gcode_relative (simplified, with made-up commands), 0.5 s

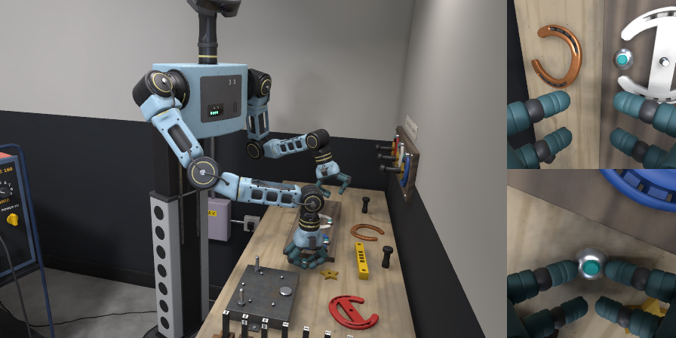R 492 -40 0, 0 0 -100, 70 71 0, 20, tips 19 -18 109, 19 18 109, -19 11 109, -19 -11 109. L 423 277 111, 40 5 -92, -85 -36 -39, 32, tips 19 24 109, 19 -24 109, -19 -25 109, -19 24 109. Base. Camera 947 -898 609, -58 75 -30, 79 62 3

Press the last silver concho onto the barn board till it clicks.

T1 G91 G1 X0.0 Y0.0 Z0.0 A0.0 B0.0 C0.0 S2.3
T1 M100 (thumb) 0.0 6.2 -2.8
T1 M100 (index) 0.0 -8.0 -3.9
T1 M100 (middle) 0.0 -7.5 -3.9
T1 M100 (ring) 0.0 7.4 -4.1
